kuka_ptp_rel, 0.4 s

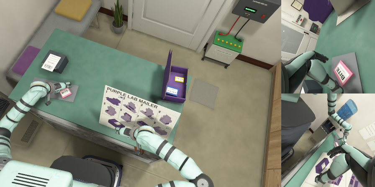R joints 76 87 -80 135 113 -44 -14, 332 -170 1062, 7 0 -100, 13 99 1, 67, tips 13 0 105, 18 79 105, 4 79 105. L joints 26 44 -17 99 72 -79 1, 522 279 949, 16 17 -97, -73 68 0, 81, tips 12 10 103, 18 -87 105, 3 -88 105. Torso joints 335. Base. Camera 148 -217 2101, 38 2 -92, 24 -97 8

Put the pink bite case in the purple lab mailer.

R: PTP_REL {A1 -0.01, A2 0.03, A3 0.00, A4 0.05, A5 -0.05, A6 0.02, A7 0.02}
R: GRIP(66.9)
L: PTP_REL {A1 -2.41, A2 -3.41, A3 -0.63, A4 -4.74, A5 -4.75, A6 6.13, A7 -6.08}
L: GRIP(77.0)
L: SET_thumb({thumb_x 0.0, thumb_y -4.1, thumb_z 0.7})
L: SET_index({index_x 0.0, index_y 3.2, index_z 0.5})
L: SET_middle({middle_x 0.0, middle_y 2.1, middle_z 0.6})
